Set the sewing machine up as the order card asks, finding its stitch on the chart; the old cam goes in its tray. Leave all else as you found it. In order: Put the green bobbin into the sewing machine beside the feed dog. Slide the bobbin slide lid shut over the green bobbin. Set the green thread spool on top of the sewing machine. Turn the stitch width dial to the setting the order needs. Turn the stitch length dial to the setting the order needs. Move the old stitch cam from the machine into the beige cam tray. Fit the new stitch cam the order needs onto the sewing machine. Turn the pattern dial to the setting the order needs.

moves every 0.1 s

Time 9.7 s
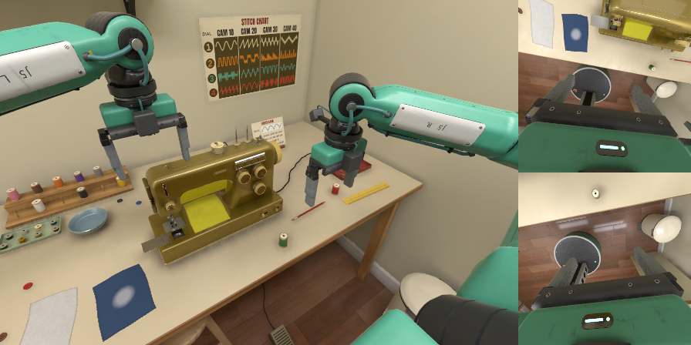C535 R542590356500600499585501553110e627552327 L451568349499600500584501554110e395525275 E467535

R500499498 L500499498
E508500
E530502
E561504
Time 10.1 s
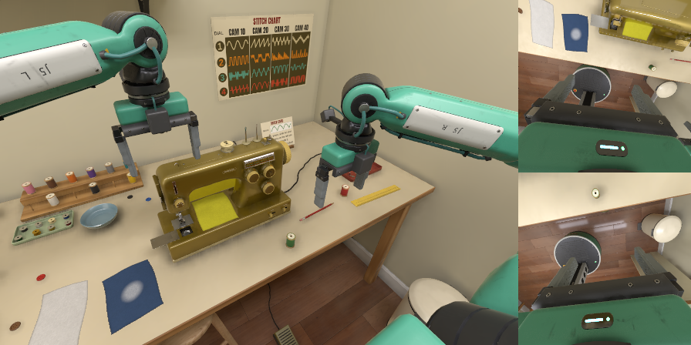C535 R550590353500600499588501547110e634552319 L459568352499600500588501548110e399525282 E471535

E594506
E622507
E640508
E648508
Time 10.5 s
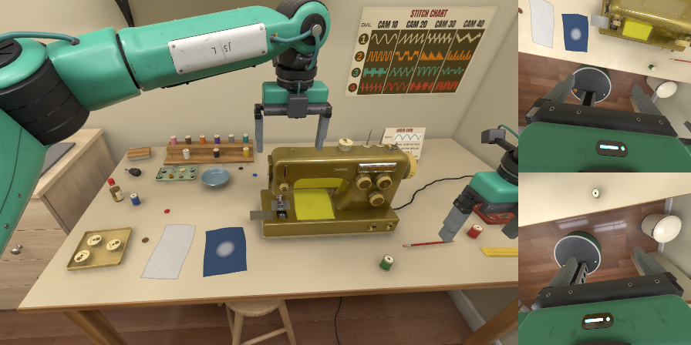C537 R606590312499600499600501497110e662551240 L527567357499600500600501498110e440525326 E501537

E643508
E627507
E600506
E566504
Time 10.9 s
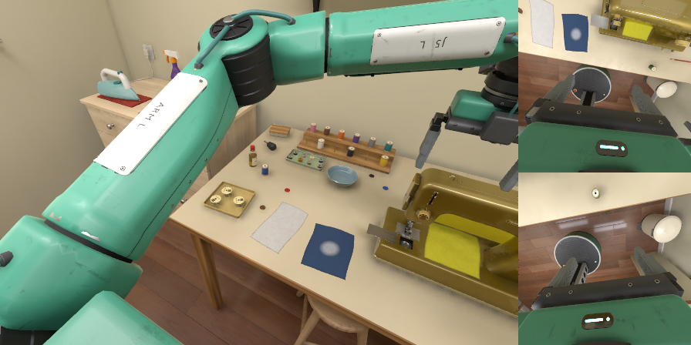C539 R634589247499600500585501447110e646550157 L589567326499600500585501447110e498524344 E531539

hold
hold
hold
hold
hold
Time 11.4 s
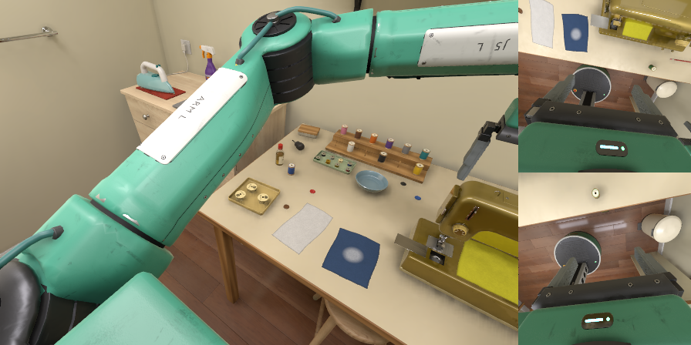C539 R636589236499600500580501440110e640550146 L596567318499600500580501441110e507524344 E536539

hold
hold
B502499495
B506496484
R500499500 B511492468
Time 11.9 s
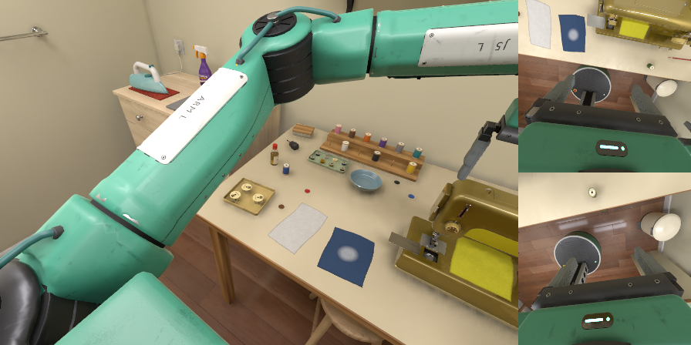C539 R636588236499600500580500440110e641550147 L597566318500600500580500441110e506524343 E536539

B516489454
B521486443
B524484434
B524483431
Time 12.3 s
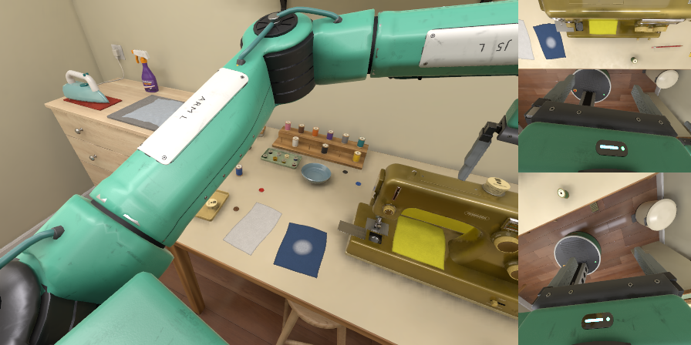C539 R636589236499600500580501440110e640550149 L597567318499600500580501441110e502524343 E536539

B524482431
B522483435
B520486442
B516489454
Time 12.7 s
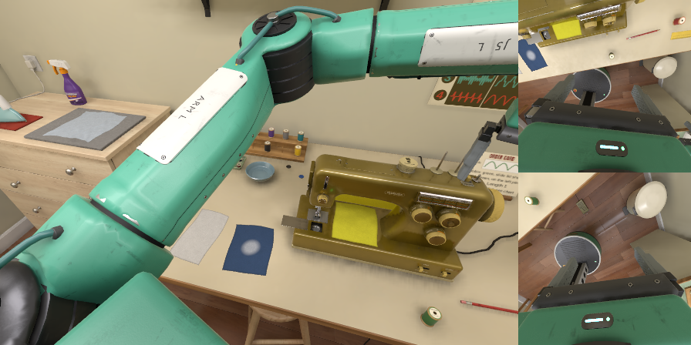C539 R635589236499600500580501440110e639550146 L596567318499600501580501441110e506524344 E536539

B511493468
B505497485
hold
hold
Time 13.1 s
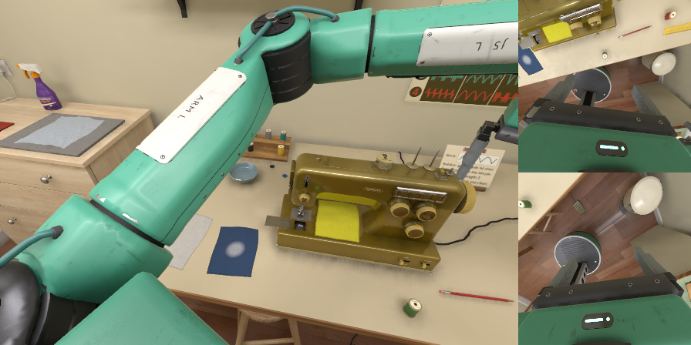C539 R635589237499600500580501440110e640550146 L596567318499600501580501441110e507524344 E536539

hold
hold
hold
hold
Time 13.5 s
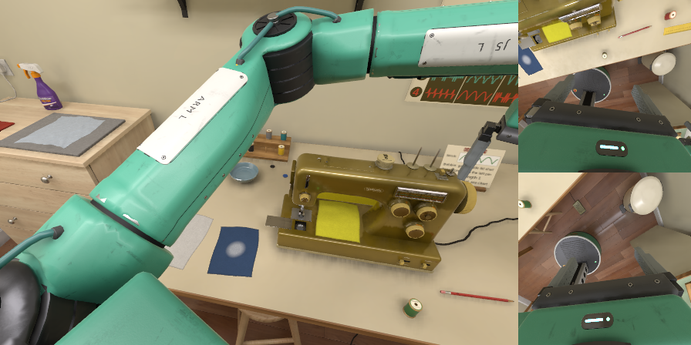C539 R636589236499600500580501440110e640550146 L596567318499600500580501441110e507524344 E536539

hold
hold
hold
L492500505501496500460
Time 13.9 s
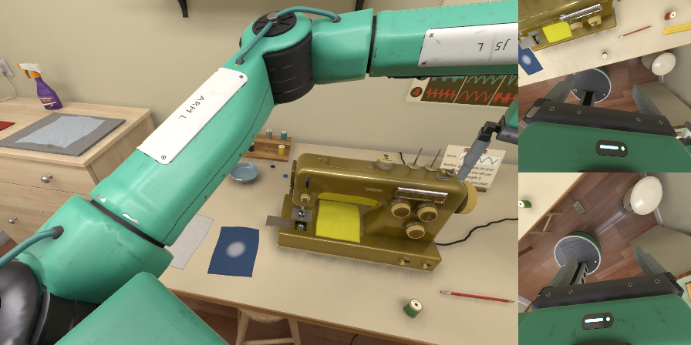C539 R636589236499600500580501440110e640550146 L596567318499600501581501441110e507524344 E536539

L484500512502490501460
L471501523503481501460
L460503532505474501460
L453504538506469502462
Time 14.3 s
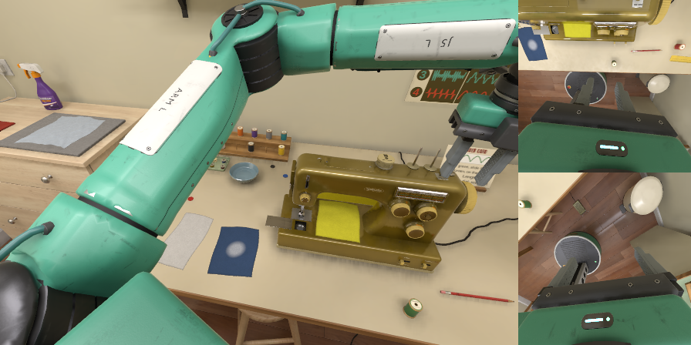C539 R636589237499600500580501440110e640550146 L583568330497600506595505470030e496522350 E536539

L452505539507468502500e458493516
L452506540508467501500e458493514
L452508540508467500500e457496513
L452509539508468499500e458498511
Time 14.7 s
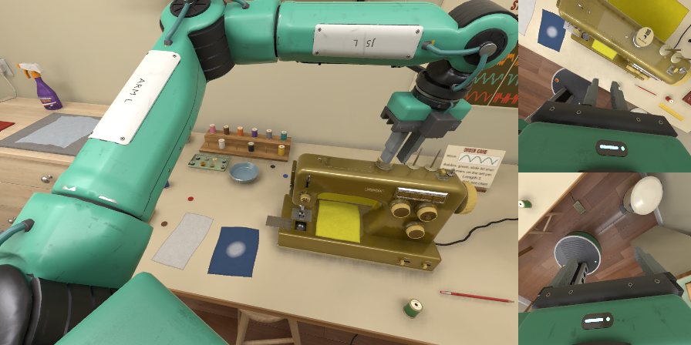C539 R636589236499600500580501440110e640550146 L562572347491599515598506519024e478520356 E536539

L452510540509467498500e458500509
L452511540509467498500e459502508
L452513540509468497500e461504506
L453515539510469497500e462505505
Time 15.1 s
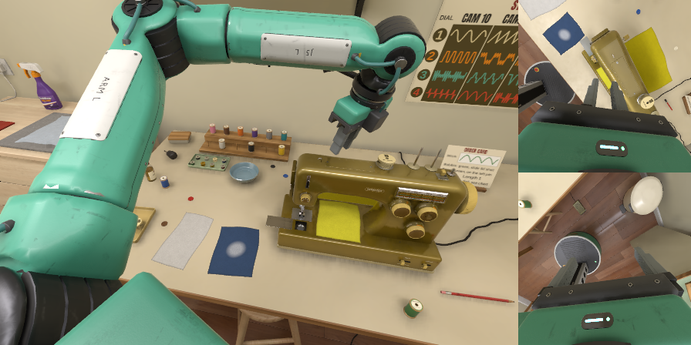C539 R636589236499600500580501440110e640550146 L542577365486596523577496564024e459520360 E536539

L454516539510469496500e463508504
L454516539511469495500e464509503
L454518539511469495500e466511502
L454519539512470494500
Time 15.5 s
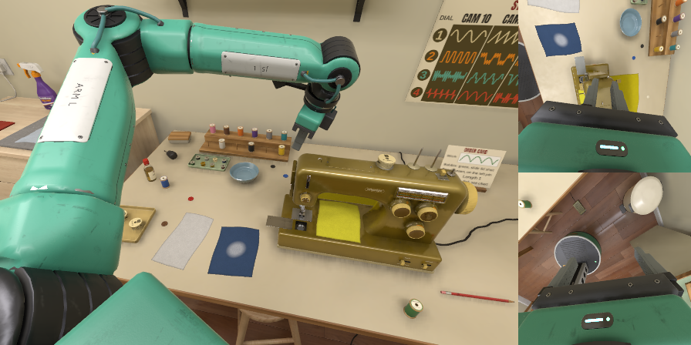C539 R636589236499600500580501440110e640550146 L523585382481593530539479590024e442524361 E536539

L455520538512471494500
L456521537512471493500
L456523537513471492500
L456524537513471492500e473516498
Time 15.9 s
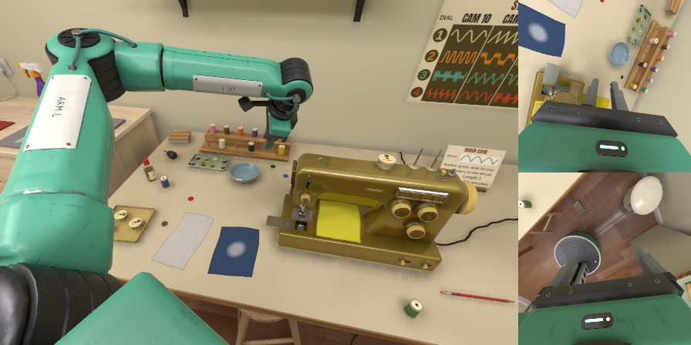C539 R636589236499600500580501440110e640550146 L506594397477590537500462592024e427532361 E536539

L457524537513472491500e476515497
L457525537514473491500e477517497
L457526537514473490500e479519497
L459526536514474490500
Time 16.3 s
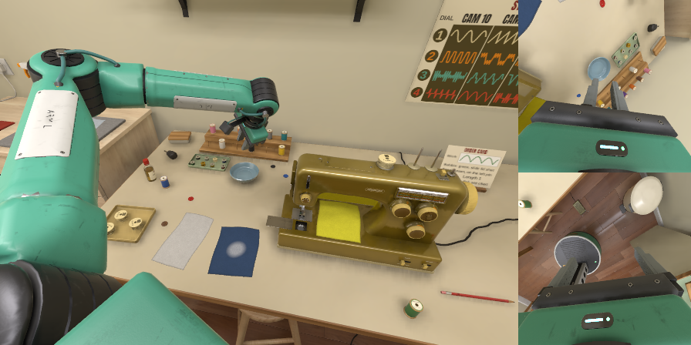C539 R636589236499600500580501440110e640550146 L486607416471585545453447571024e417539359 E536539

L459527535514475490500
L459528535515475489500
L459529535515476488500
L460529535515476488500e493516499
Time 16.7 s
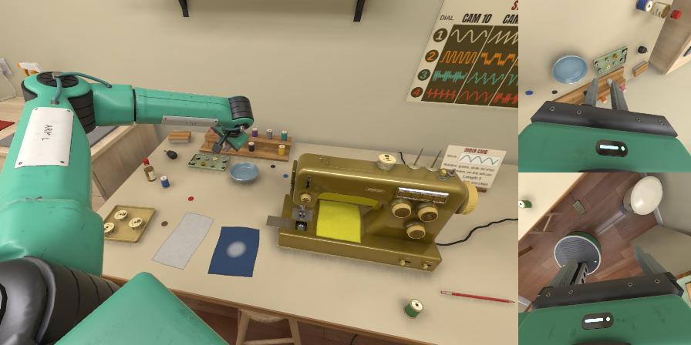C539 R636589236499600500580501440110e640550146 L468619431467580551424446536024e409548358 E536539

L460530536516476488500e495514499
L461530535516477487500e498517501
L462530534516478487500e501517502
L461531535516478486500e504516503
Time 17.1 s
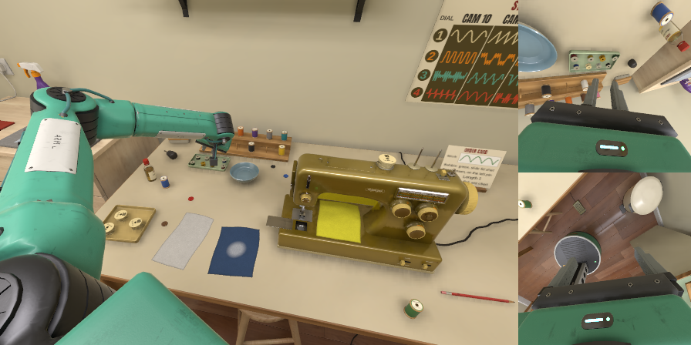C539 R636589236499600500580501440110e640550146 L453632445464574556410457499024e408554357 E536539

L462531535517479486500
L463531534517480486500
L464531533516480485500
L468527530515482486500
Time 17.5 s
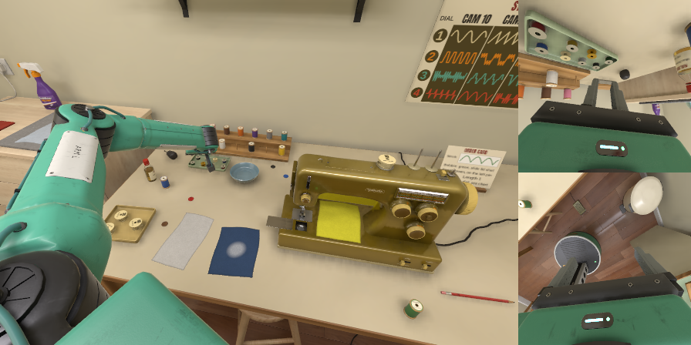C539 R636589236499600500580501440110e640550145 L434648462460568562410485459024e411564359 E536539

L474523525513486489500
L482516517509491492500
L490509509506494495500
L496503504
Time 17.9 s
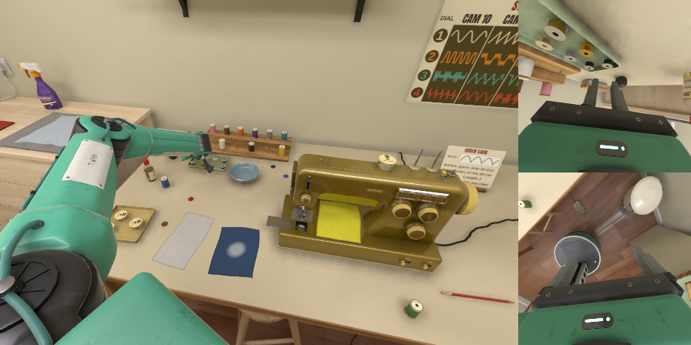C539 R636589236499600500580500440110e640550145 L427654469458564564416499446024e415571360 E536539

hold
L501498499
hold
hold
